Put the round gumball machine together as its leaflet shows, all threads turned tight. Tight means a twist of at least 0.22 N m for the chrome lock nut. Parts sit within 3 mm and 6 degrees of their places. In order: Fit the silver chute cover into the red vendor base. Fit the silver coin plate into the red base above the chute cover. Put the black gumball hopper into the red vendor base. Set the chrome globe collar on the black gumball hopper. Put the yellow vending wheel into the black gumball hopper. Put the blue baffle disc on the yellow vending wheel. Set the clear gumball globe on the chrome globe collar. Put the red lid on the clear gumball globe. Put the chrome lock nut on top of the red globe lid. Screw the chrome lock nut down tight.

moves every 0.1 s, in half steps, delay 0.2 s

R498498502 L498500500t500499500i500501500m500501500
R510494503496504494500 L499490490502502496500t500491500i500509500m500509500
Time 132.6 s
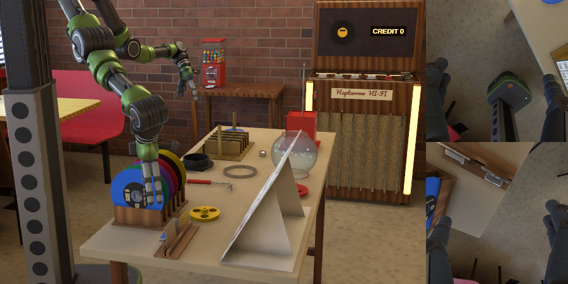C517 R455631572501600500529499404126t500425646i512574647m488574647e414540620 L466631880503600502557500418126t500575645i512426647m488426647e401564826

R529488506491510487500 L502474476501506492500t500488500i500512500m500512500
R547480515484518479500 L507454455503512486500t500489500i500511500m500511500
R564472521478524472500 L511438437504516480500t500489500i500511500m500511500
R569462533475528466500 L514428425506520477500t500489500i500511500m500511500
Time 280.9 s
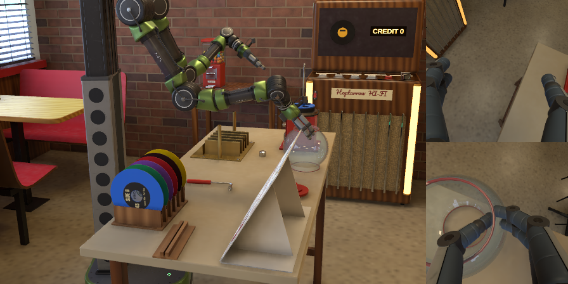C517 R590639726563576487512473404000t500490644i512502644m488510647e472601735 L560600923574567508511500401126t500574645i512428647m488428647e460603885

hold
hold
hold
hold
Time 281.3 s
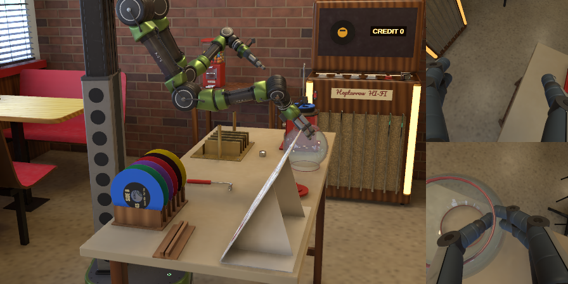C517 R590639726564576487512473404000t500490644i512502644m488510646e472601735 L560600923574567508511500401126t500574645i512428647m488428647e460603885

hold
hold
R496476500
R498454500
R500428504
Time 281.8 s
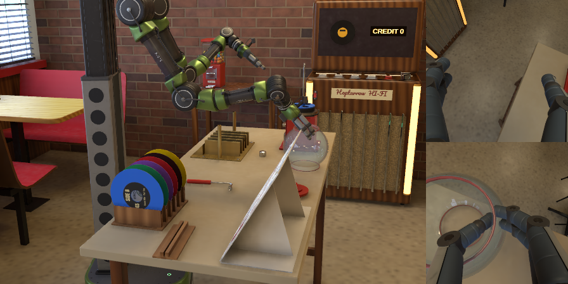C517 R590639726564576487512473404000t500490644i512502644m488509646e472601735 L560600923574567508511500401126t500574645i512428647m488428647e460604885

R503410512
R508398525
R513392537
R520386547
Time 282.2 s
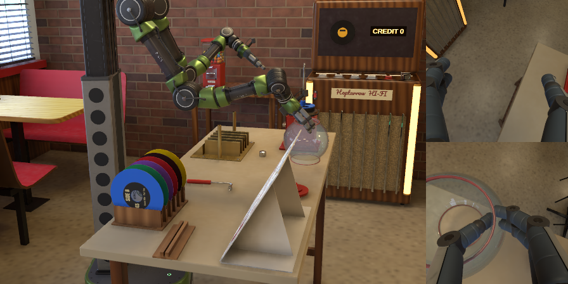C517 R590631727564576487512473404000t500490644i512502644m488509646e474600735 L560600923574567508511500401126t500574645i512428647m488428647e460604885

R522384551502502500500
R522382555
R522384555500504500500
R524382554500506500500
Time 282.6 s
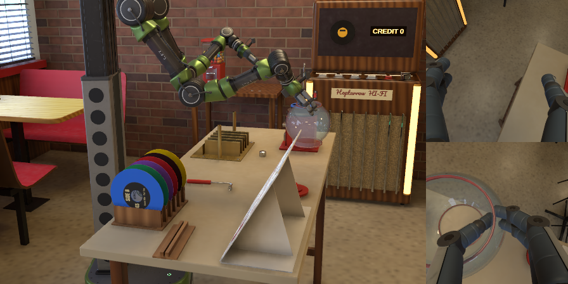C517 R593614733564576487512473404000t500490644i512502644m488509646e479597737 L560600923574567508511500401126t500574645i512428647m488428647e460604885

R526384554500506500500t500522488i500487493
R528382552502508500500
R528384552502510500500
R528384552502512500500
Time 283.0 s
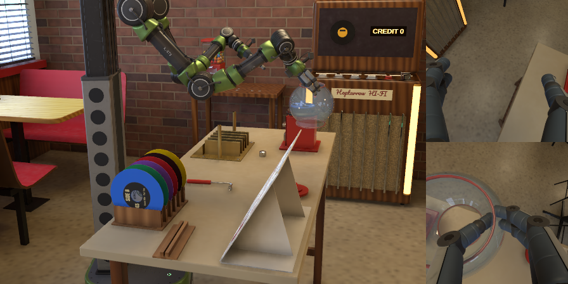C517 R597597741563576484509473404000t500490644i512502644m488508646e488591740 L560600923574567508511500401126t500574645i512428647m488428647e460604885

R530384554502512500500
R530382554502514500500
R528382554502514500500
R526382554500516500500
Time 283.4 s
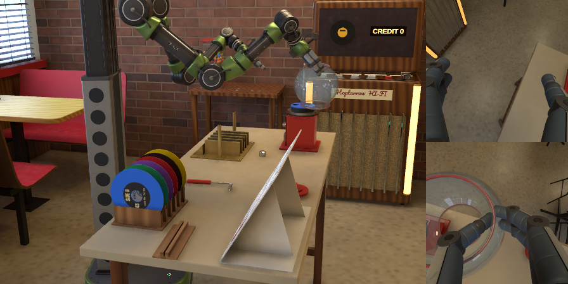C517 R602579750562576481504473404000t500490644i512502644m488508646e497582744 L560600923574567508511500401126t500574645i512428647m488428647e460604885

R524384554500516500500
R520384557500516498500
R516386559500514498500
R509390564500512498500
